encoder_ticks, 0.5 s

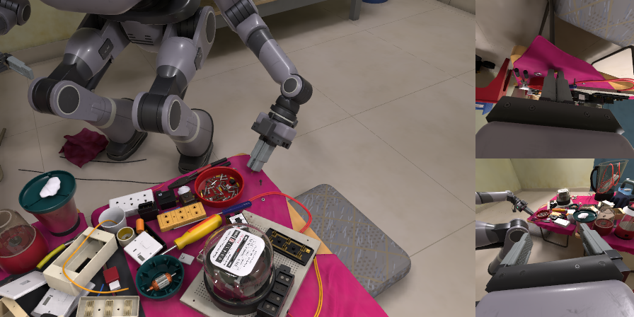R joints -17 25 -4 118 -85 64 -78, 315 -112 505, 22 95 -22, 98 -22 3, 94. L joints -31 13 43 87 76 -67 -90, 227 460 298, 60 -34 -73, 49 87 0, 6. Torso joints 22. Camera 886 663 948, -69 -26 -67, -31 95 -5
1852,2337,1998,3387,1085,2781,1159,94,1700,2198,2536,3039,2918,1282,1025,6,22

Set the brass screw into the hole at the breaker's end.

1852,2337,1998,3387,1085,2781,1159,94,1683,2235,2508,3175,2769,1261,1284,7,22
